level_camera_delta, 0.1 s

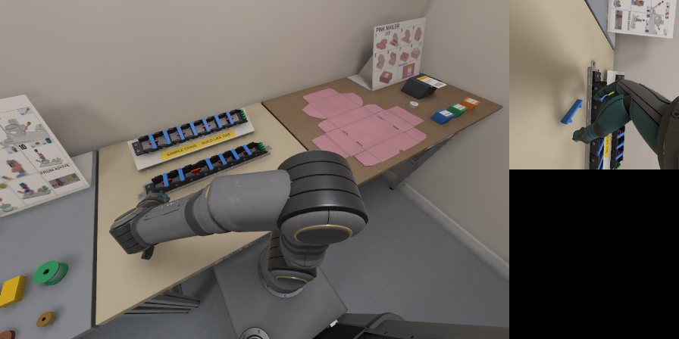R -243 481 257, 33 81 49, -84 1 55, 46, tips 12 -1 104, 13 80 105, 5 36 62. Base. Head -27 52. Camera 1375, 0 78 62, 100 0 0

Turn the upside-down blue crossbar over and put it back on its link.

R499500499521500488500t500500500i500500500m500500499 B500500500
